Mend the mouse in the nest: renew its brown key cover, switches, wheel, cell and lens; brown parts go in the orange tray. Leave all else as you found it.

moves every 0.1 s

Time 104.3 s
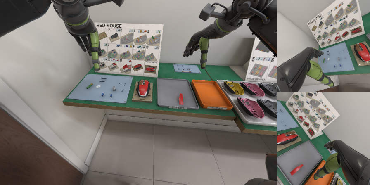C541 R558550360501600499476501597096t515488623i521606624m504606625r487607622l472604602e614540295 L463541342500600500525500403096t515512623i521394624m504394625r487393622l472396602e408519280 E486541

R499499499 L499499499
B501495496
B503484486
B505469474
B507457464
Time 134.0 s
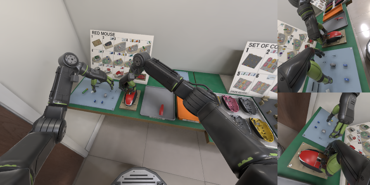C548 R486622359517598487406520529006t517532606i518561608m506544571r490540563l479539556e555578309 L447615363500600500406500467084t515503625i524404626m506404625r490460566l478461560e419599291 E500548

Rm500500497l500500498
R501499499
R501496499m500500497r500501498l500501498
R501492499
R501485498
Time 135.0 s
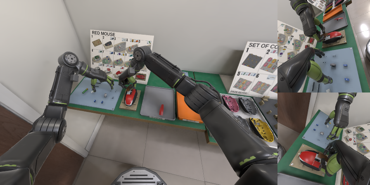C548 R487614359517598487406520529005t518532606i518561608m506544566r490541559l478540554e556575310 L447614363500600500405500468084t515503625i524404626m506404625r490460566l478461560e419599292 E500548

R519497497503503500500 L510492496500503500500
R534498496504505499500 L517495494500506500500
R547498496505506499500 L532497490500511500500
R553498495506507499500 L545498486501516500500e513498507
R556499495507507499500 L552499484501519500500e515496508
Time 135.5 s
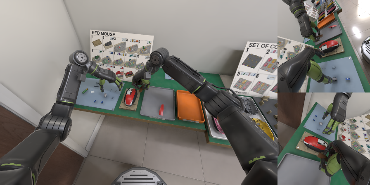C548 R508614357517598494410518540005t518532606i518561608m506544566r490541559l478540554e575579306 L463613358500600500401500486084t515503625i524404626m506404625r490460566l478461560e423599294 E500548

R555498495507507499500 L552498484500519500500e516493510
R555498495507508499500 L551498484500519499500e518492512
R555499495507508499500e545499475 L548499485500518499500e518491512
R554498495507507499500 L535499488500513500500e513492509
R554498495506507499500 L520500493500507500500e506494506
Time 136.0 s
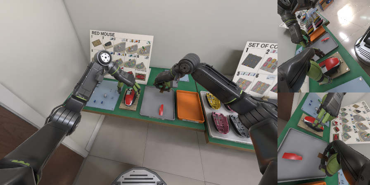C548 R537614356518598505417513554005t518532606i518561608m506544566r490541559l478540554e600580293 L486613351499600500401499516084t515503625i524404626m506404625r490460566l478461560e430595299 E500548

R553499495506508499500 L509505496500504499500e501497502
R553498495507508499500 L504507498e499499500
R553498495507507498500 L501505499e499500500
R552499495506507498500
R543498496506506499500
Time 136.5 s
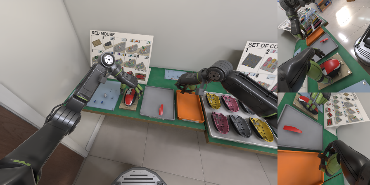C548 R566613354522597514426507566005t518532606i518561608m506544566r490541559l478540554e618577276 L488615351500600500402500519084t515503625i524404626m506404625r490460566l478461560e430594299 E500548

R533499497505505499500
R523501497503503499500 L498499499
R516504498502502500500
R509506499501502500500
R506508499
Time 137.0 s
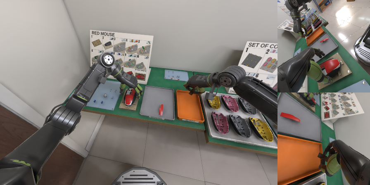C548 R576616354523596518429504570005t518532606i518561608m506544566r490541559l478540554e624575267 L488615351500600500402500519084t515503625i524404626m506404625r490460566l478461560e430594300 E500548

R503512499
R501516499
R500519499501500500500t499503498r500501500
R499519498
R499511499
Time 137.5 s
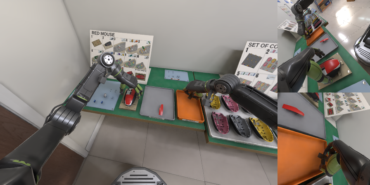C548 R577625353523596518429504570005t517532606i518561608m506544566r490541559l478540554e623577265 L488615351500600500402500519084t515503625i524404626m506404625r490460566l478461560e430594299 E500548

R499503499
R499499499
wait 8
R498498499 L498500499
hold
L498499499
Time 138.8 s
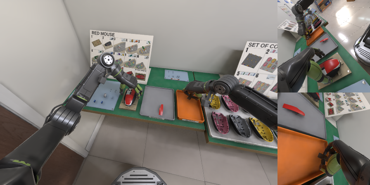C548 R576625353523596518429504570005t517532606i518561608m506544566r490541559l478540554e623578265 L487616351500600500402500519084t515503625i524404626m506404625r490460566l478461560e430594299 E500548

hold
hold
R499502499499500500500
R499505499
R499507499498500501500
R499506499498500501500
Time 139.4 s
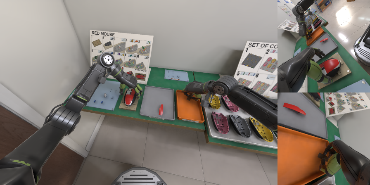C548 R576627353522596516429504570005t517532606i518561608m506544566r490541559l478540554e623579266 L487616351500600500402500519084t515503625i524404626m506404625r490460566l478461560e430594299 E500548

R499505499
R499504499
R499502499
hold
hold
Rt499502499i500497499
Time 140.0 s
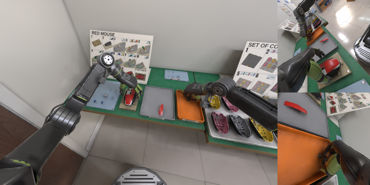C548 R576630353522596515429505570005t517532606i518561608m506544566r490541559l478540554e622579266 L487616351500600500402500519084t515503625i524404626m506404625r490460566l478461560e430594299 E500548

Rt500501500i500499500
Rt500499500i500501500
Rt500496500i500503500
Rt500494500i500506500
Rt500493501i499509500m500500504r500500502l500500502
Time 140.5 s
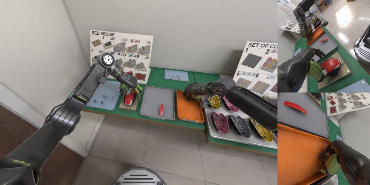C548 R576630353522596515429505570010t517529606i518564608m506544566r490541559l478540554e622580266 L487616351500600500402500519084t515503625i524404626m506404625r490460566l478461560e430594299 E500548

Rt500496500i499509499m500500506r500499505
Ri498507499m500500506
Rm500500504r500499504l500500502
Ri500499500
Ri500497501m500500502l500500502
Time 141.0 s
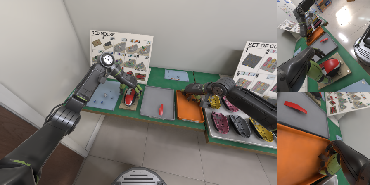C548 R576630353522596515429505570019t517525606i517573607m506543573r491540565l478540557e622580266 L487616351500600500402500519084t515503625i524404626m506404625r490460566l478461560e430594299 E500548

Rm500500501r500500501l500500502
Ri500498500l501499503
Rl501499502 L499500499
L497505501
L496510503
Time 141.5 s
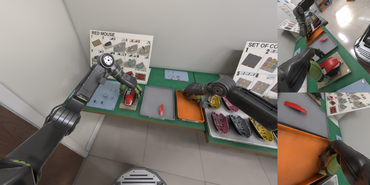C548 R576630353522596515429505570017t517525606i517570607m506543574r491540566l479539560e622579266 L487617352500600500402500519084t515503625i524404626m506404625r490460566l478461560e430595299 E500548

L497511503500499500500
L498509502
L498508500
L499507499
L499504499
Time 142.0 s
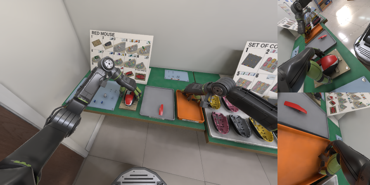C548 R576630353522596515429505570017t517525606i517570607m506543574r491540566l479539560e622579266 L486622353500600500402500518084t515503625i524404626m506404625r490460566l478461560e430596298 E500548

hold
hold
Lt500496500i500504500m500505500
hold
Lt500496500i500504500m501505500
Lt500496500i500504500m501505500
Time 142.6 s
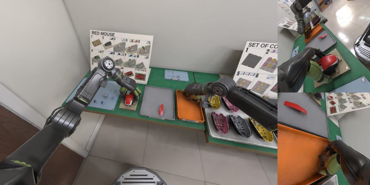C548 R576630353522596515429505570017t517525606i517570607m506543574r491540566l479539560e622579266 L486622353500600500402500518075t515499625i524408626m506409625r490460566l478461560e430596298 E500548

Li500504500m500505500
Lt500497500i500504500m500505500
Lt500497500i500504500m500505500
Lt500497500i500504500m500501500
Lt500497500i500504500m500499500
Lt500496500i500504500m500499500
Lt500493500m500505500l500500499
Lt501474497i499513499m500514498r500500497l501500497
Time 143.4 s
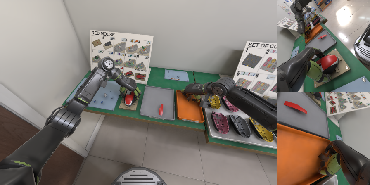C548 R576630353522596515429505570017t517525606i517570607m506543574r491540566l479539560e622579266 L486622353500600500402500518064t515493625i524414626m506413625r490460566l478461560e430596298 E500548

Lt503456490i498522497m499523495
Lt504451486i498525496m499525493
Lt504450485i498528495m499527493r500500497l501500497
hold
Lr500500497
Lr500500497l500500498
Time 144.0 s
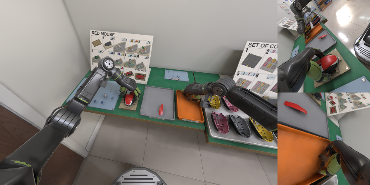C548 R576630353522596515429505570017t517525606i517570607m506543574r491540566l479539560e622580266 L486622353500600500402500518061t515491625i524416625m506414625r491460561l480461555e430596298 E500548

hold
Lr499500497l500500498
L499497499
L499494499
L499492499t505451484r500499499l500499499
L499489499
